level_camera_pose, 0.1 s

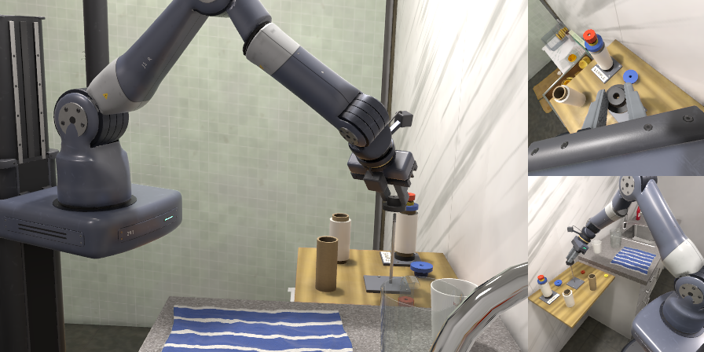R 254 292 1177, 40 71 58, 82 0 -57, 27. Base. Camera 476, 0 21 98, 100 -1 0
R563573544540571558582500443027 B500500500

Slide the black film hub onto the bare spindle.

R564576545540571558582500443018
